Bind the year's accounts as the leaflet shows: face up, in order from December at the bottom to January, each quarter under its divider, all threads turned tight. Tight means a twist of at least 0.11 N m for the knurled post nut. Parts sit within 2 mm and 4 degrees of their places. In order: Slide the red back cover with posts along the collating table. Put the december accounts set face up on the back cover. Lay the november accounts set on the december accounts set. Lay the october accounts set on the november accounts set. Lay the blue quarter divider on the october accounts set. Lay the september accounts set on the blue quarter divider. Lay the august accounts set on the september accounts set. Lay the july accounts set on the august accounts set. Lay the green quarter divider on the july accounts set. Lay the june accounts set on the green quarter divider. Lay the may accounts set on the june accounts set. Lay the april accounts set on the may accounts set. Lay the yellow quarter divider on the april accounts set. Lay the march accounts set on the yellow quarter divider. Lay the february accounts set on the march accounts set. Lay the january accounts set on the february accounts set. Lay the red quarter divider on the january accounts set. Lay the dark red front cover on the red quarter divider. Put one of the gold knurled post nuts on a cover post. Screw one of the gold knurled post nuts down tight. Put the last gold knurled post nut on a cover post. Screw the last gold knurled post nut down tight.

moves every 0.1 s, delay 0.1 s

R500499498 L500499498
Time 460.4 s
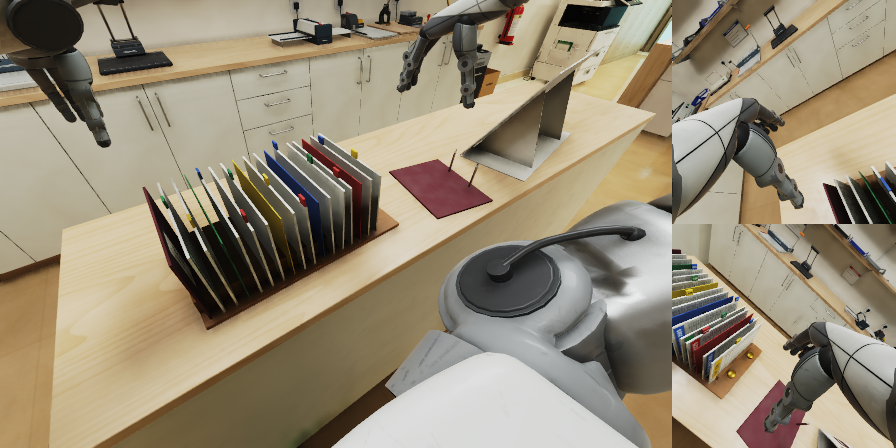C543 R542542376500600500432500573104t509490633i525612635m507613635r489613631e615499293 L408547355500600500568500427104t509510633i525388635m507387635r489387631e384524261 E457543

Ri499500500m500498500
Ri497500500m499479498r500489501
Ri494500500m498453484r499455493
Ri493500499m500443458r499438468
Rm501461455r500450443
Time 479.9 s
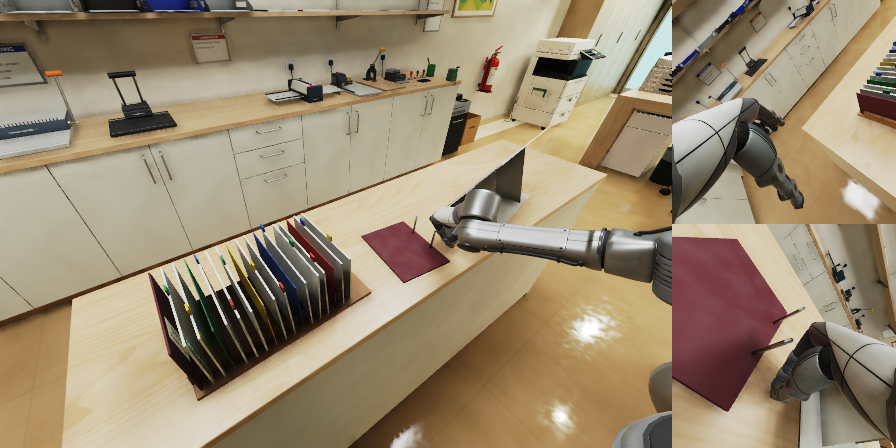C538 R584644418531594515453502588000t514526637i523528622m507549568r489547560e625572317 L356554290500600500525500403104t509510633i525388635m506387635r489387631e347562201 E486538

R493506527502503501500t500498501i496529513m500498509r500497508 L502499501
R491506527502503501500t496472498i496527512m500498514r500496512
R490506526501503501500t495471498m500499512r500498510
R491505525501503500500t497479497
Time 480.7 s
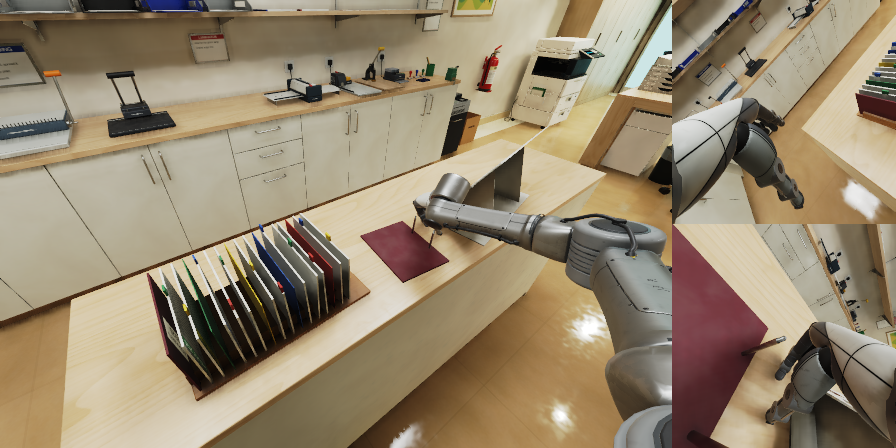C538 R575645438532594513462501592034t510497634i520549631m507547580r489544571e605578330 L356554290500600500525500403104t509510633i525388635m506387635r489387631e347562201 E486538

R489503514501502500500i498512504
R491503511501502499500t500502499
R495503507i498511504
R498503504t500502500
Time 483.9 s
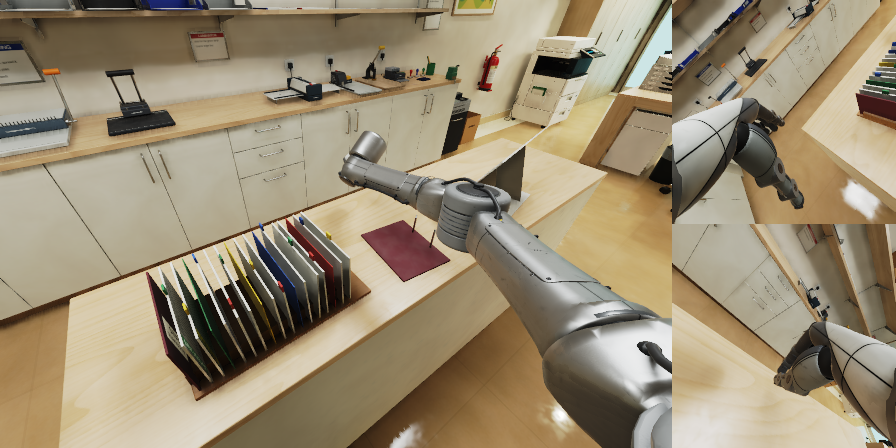C538 R518620461522594527460483590000t518545634i518559635m507547580r489544571e559572346 L356553290500600500525500403104t509510633i525388635m506387635r489387631e347561200 E486538

Rt504534481i507464479r500500497
Rt503526487i505473486m500500496r500500497
Rt503516492i503481491m500500497r500500497
Rt502507496i502490496m500500497r500500497
R502499497t500498500i501499500m500500497r500500497
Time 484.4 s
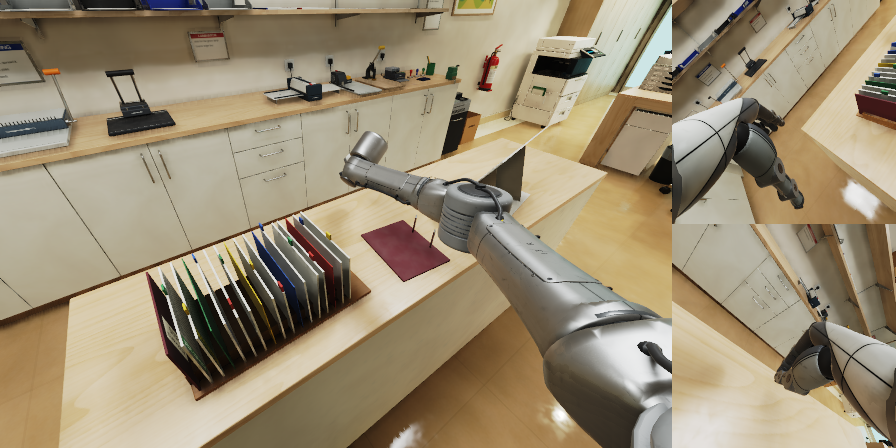C538 R519620461522594527460483590000t518547633i518557635m507547575r489544567e559572346 L356553290500600500525500403104t509510633i525388635m506387635r489387631e347561200 E486538

R505498493t500498499i500501500m500500497r500501497
R511498487t500499500m500500497r500501497e523499498
R519498478t499495501i499503501m500500507r500499507e540500495
R526497469499499500500t500497501i500500501r500499508e552500490
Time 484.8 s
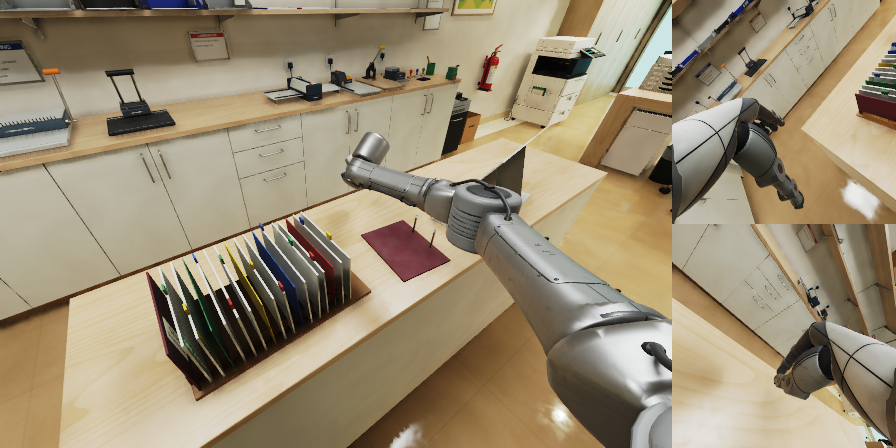C538 R521620458522593528460483590000t517543633i518558635m507547572r489544563e570572344 L357553290500600500525500403104t509510633i525388635m506387635r489387631e347561200 E486538

R532497461498497500500t500499501i500499501e559499486
R535496457497496499500i500497500
R536496456496496499500t500502501
R536497455495496499500t500503500i500498499
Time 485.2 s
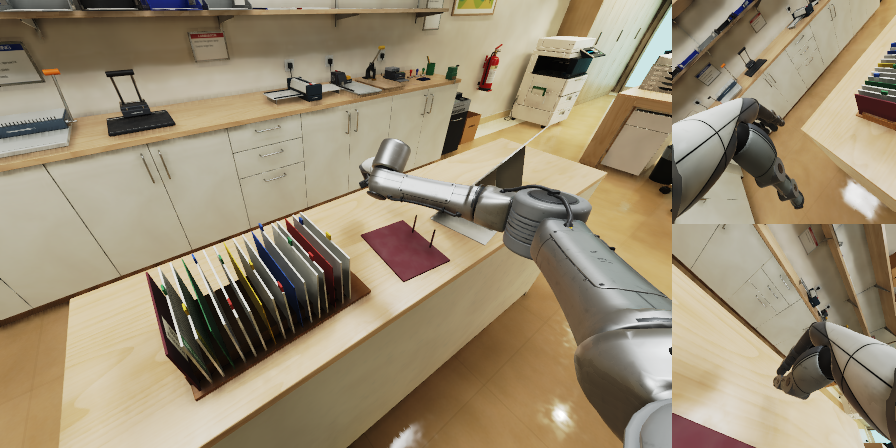C538 R536618440522594527456485588000t517541634i518557636m507547580r489544571e595571337 L356553290500600500525500403104t509510633i525388635m506387635r489387631e347561200 E486538

R536498456495496498500t500503500
R537498456496496498500t502509497i502490497r500500499e545485474
R536498456496496499500t505524489i505474488m500500497r500500497e543482472
R536499455495496499500t506527487i506471485r500500497
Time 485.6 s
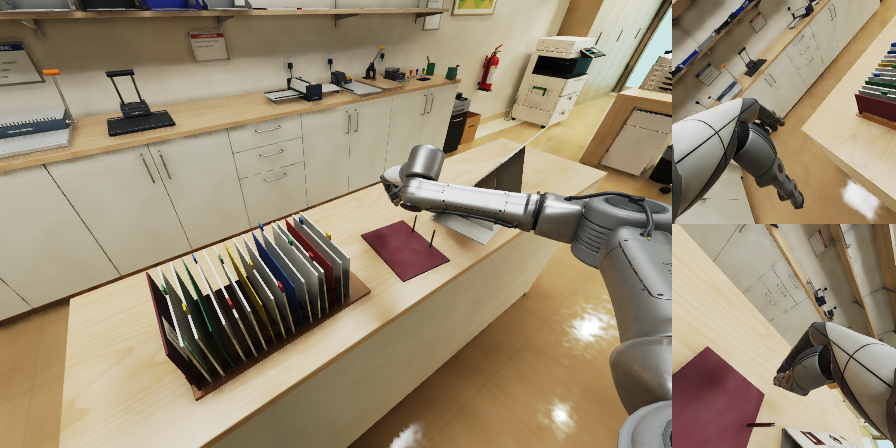C538 R550618422523594524450490586000t518545634i518555635m507547579r489544570e615566326 L356553290500600500525500403104t509510633i525388635m506387635r489387631e347561200 E486538

R536500455495496498500t504518492i504480491m500500497r500500497 L501499499
R536500456495495498500t502508496i502490496m500500497r500500497
R536501456495495498500t500500499i501499500m500500497r500500497
R536502456496496499500t500500499m500500497r500500497
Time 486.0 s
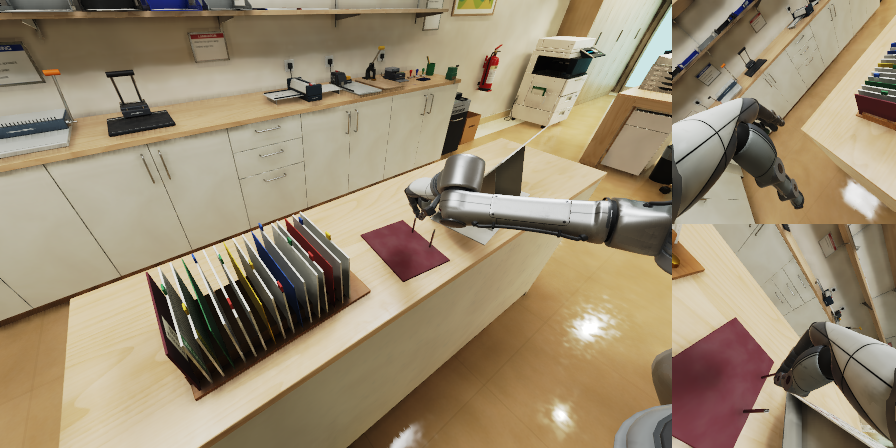C538 R563618406524595521445495583000t517543633i518555635m507548575r489544566e630558311 L356553290500600500525500403104t509510633i525388635m506387635r489387631e347561201 E486538

R536505456497497499500m500500497r500501497
R533511459497498499500i500498499r500501499
R526526468
R517541480498499500500m500500501r500500501e507507489
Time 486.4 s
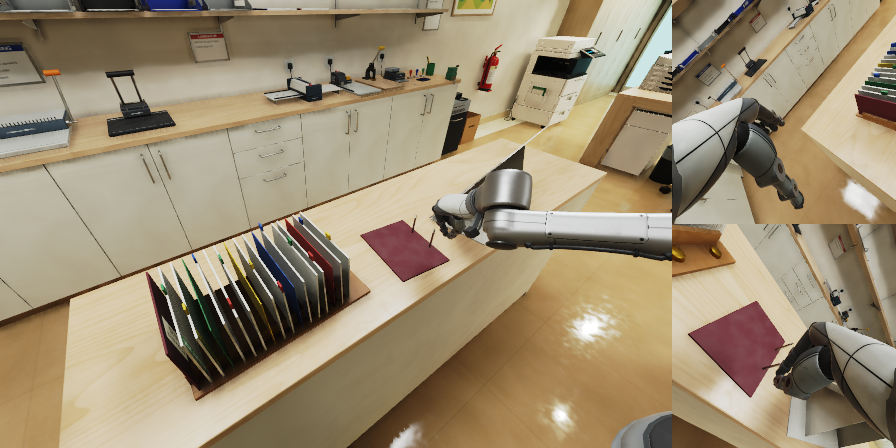C538 R577623388525595519442499581000t517542633i519555635m507548572r489545564e640551298 L356553290500600500525500403104t509510633i525388635m506387635r489387631e347561201 E486538

R508548491r500500501
R503546497
R500535499i500498499r500500501
R500522499t500503499
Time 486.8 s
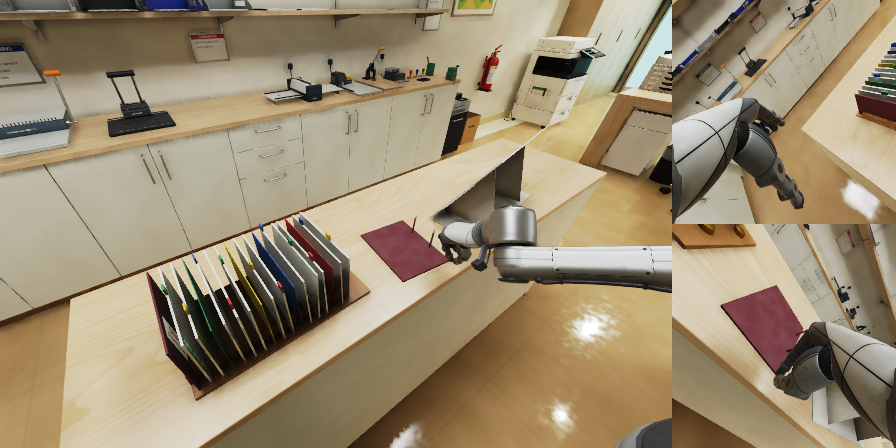C538 R579642385525595518441500581000t517542633i518555635m507548573r489545565e639560297 L356553290500600500525500403104t509510633i525388635m506387635r489387631e346561200 E486538

R500510498
R500505498
R501506498
R501507499i501497500
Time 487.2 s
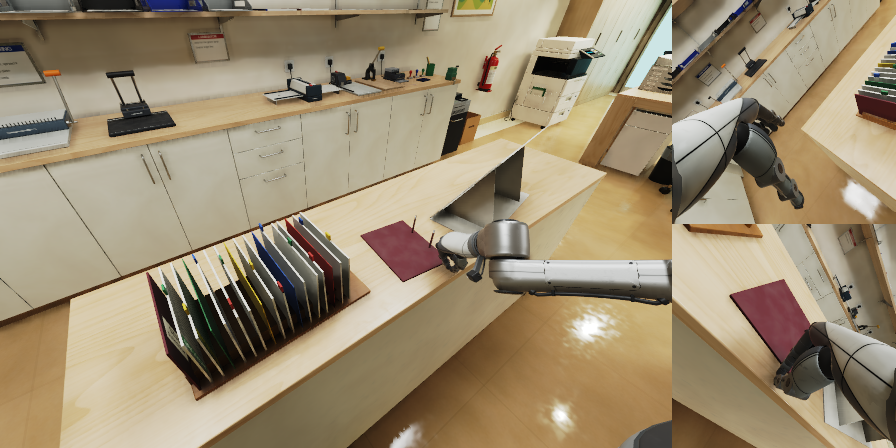C538 R579644386525595519441500581000t517542633i518555635m507548573r489545565e639562298 L356553290500600500525500403104t509510633i525388635m506387635r489387631e347561201 E486538

hold
R501508498
hold
R501508498t504520493i504483492m500500501
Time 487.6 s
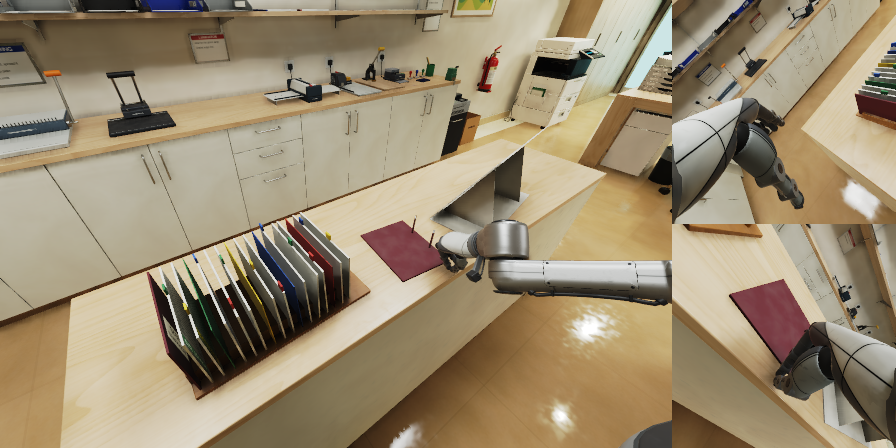C538 R579644386525595519441499581000t517541633i518553635m507548573r489545565e639563299 L356554290500600500525500403104t509510633i525388635m506387635r489387631e347561201 E486538

Rt507534483i507468480m500500499r500500499
Rt509541477i509462473m500500497r500501498
R502507497i509462474r500501497
R502503497m500500497r500501497
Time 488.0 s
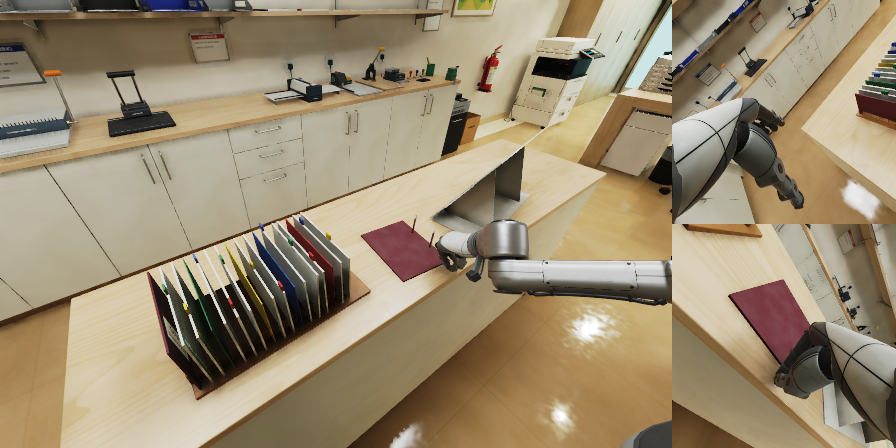C538 R579644386525595519441499581000t518545633i518553635m507548570r489546563e639563298 L356554290500600500525500403104t509510633i525388635m506387635r489387631e347561201 E486538

R502499498m500501498
R501499501t505539478i509460474m500501498r500501498
R499499503t505539478
R498499504t505539478
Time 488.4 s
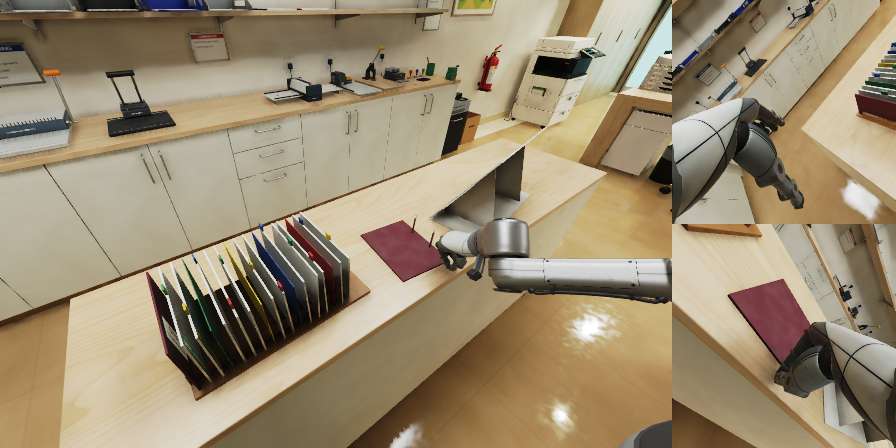C538 R579644387525595518441500581000t518547632i518556636m507549568r489547560e639562298 L356553290500600500525500403104t509510633i525388635m506387635r489387631e347561201 E486538

R498499505t505537478i510458472
R499499507t505537478
R501499509500501500500t507532481i509461476m500501498r500501499
R503499513t505525486i507469483m500501497r499501498
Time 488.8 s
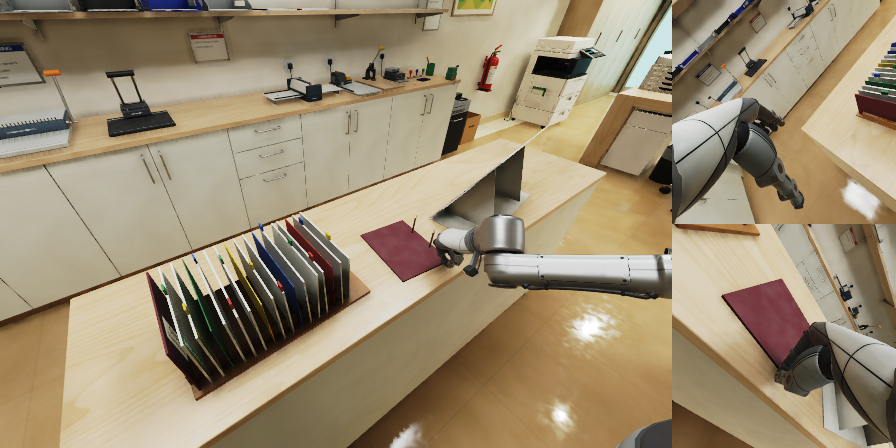C538 R579644390525595518442500581000t518547633i518556636m507549567r489547560e638563300 L356553290500600500525500403104t509510633i525388635m506387635r489387631e347561201 E486538

R504499517501502500500t504517491i505477489r499501498
R504499522501502500500t502509495i503487494m500501497r500501498
R503499524501502499500t500501498i501497499r500501498
R503500524500502499500t500499499i500501500m500499501r500500501
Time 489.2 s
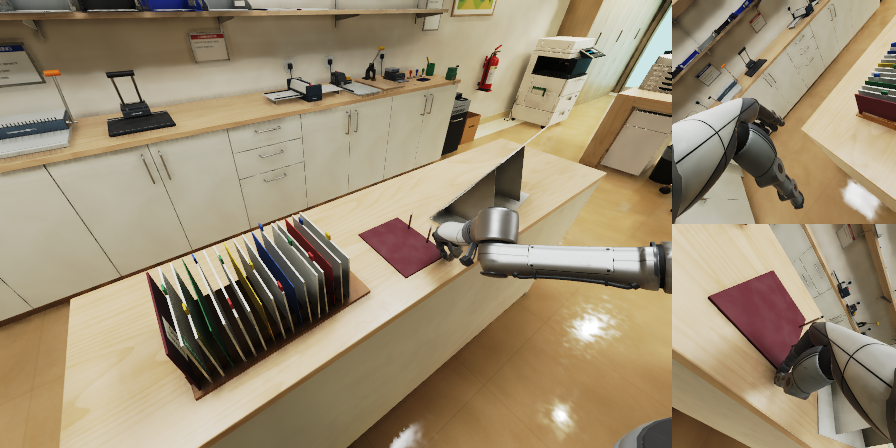C538 R580643400526595517444500583000t517543632i519555635m507550564r489547558e635565305 L356553290500600500525500403104t509510633i525388635m506387635r489387631e347561201 E486538

R502500525500503500500m500498505r500499503
R501499525501503500500m500498507r500498505
R499499524501502499500m500499506r500498504
R498499525501502499500r500499503e485505517
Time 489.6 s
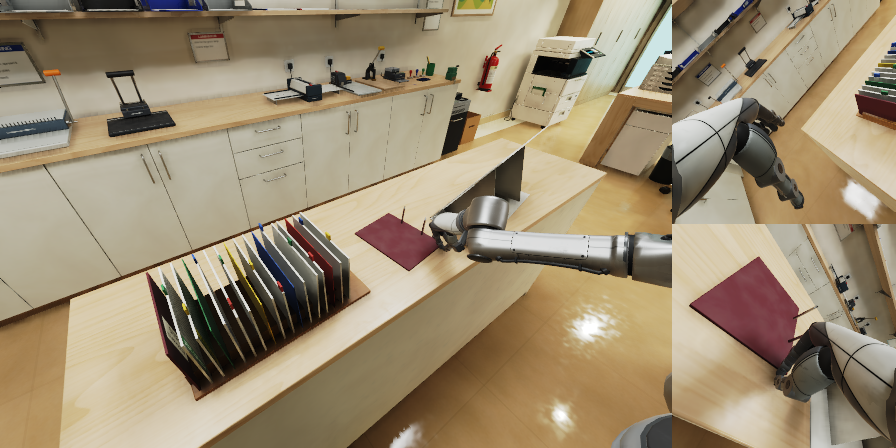C538 R580644410527595516447501585000t517542632i519555635m507548571r489545563e630568311 L356553290500600500525500403104t509510633i525388635m506387635r489387631e347561201 E486538

R497500525501502499500m500500502r500499502
R496499525501502499500
R495499524501503500500m500500501r500500501
R493499524i500500501
